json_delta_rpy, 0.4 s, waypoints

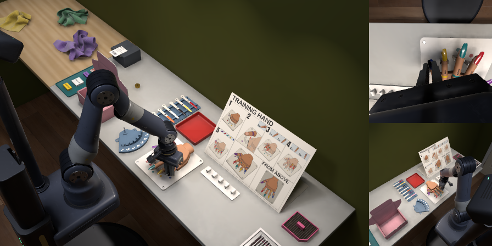R 373 -156 47, -2 -7 -100, -30 95 -6, 10. Base. Camera -287 -1006 1444, 46 52 -72, 75 -66 -1

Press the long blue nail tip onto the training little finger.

{"arm": {"position": {"x": 0.1, "y": 0.2, "z": -6.1}, "grip": 0.06}, "base": {"forward": 0.0, "left": -0.1, "turn_left": 0.0}}
